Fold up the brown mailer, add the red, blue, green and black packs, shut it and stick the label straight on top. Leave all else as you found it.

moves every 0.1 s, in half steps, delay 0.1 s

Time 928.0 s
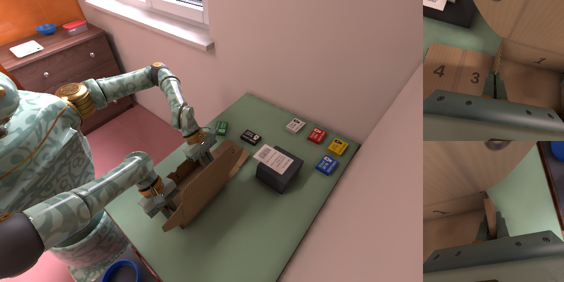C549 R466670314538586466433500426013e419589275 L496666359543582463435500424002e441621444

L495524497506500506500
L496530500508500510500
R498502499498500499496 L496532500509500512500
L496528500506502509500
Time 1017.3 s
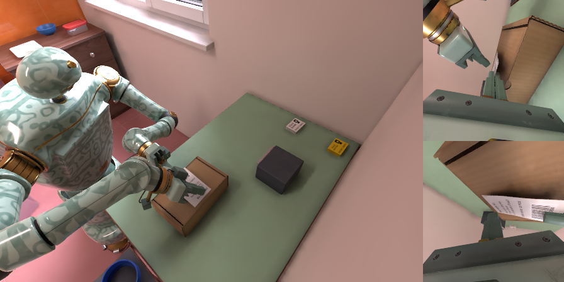C549 R487652328568571516447534578000e394607274 L469652341577517438487599511000e439678437

R497518501
R500510500
hold
hold
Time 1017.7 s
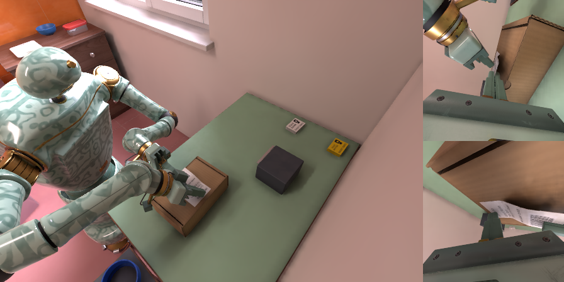C549 R487654328569571516447534578000e394608273 L469652341577517438487599511000e439677437

L499498502500500500512
hold
R500504500
hold
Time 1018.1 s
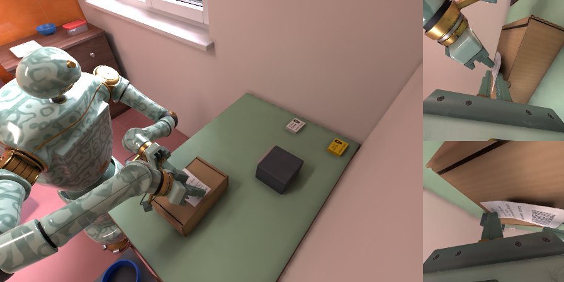C549 R487654328569571516447534578000e394608273 L469652341577517438487599511012e440678437

L489496510
L471492524e491508511
L461480547502502504512e490510515
L477466571509500512500e495506516
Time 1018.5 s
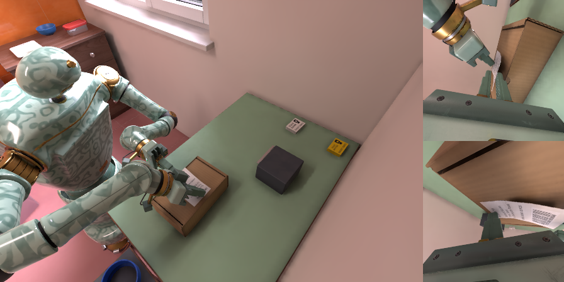C549 R487654328568571516447534578000e394608273 L464650346576518438486598511023e438679439

R501496498 L501454585514500518517e502498508
R501482498 L517446593520498522500e511486497
R484476511 L526444594520498522513
R454484535 L527444590518498523500
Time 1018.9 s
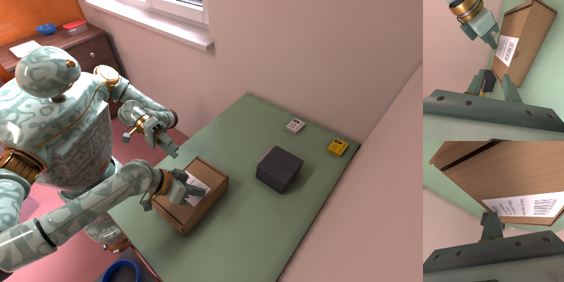C549 R486651329568571516447533578000e394607274 L467640364573536442472593523053e440677439

R449504541 L522452578516500519507e529458487
R468524525 L516464557512500515500e542444519
R490528508 L513476536508498510500e538448533
R499514502 L506488518
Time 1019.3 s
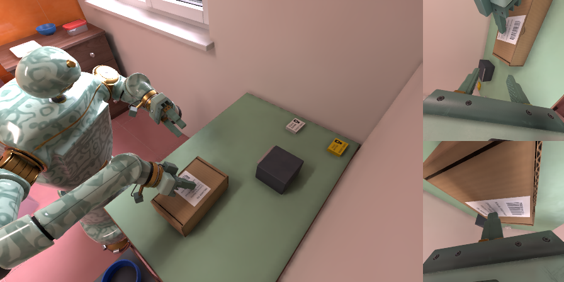C549 R479654334568571516447534578000e393607273 L471633376568549446461587530060e447667441

R497506501
hold
hold
hold
R499498502
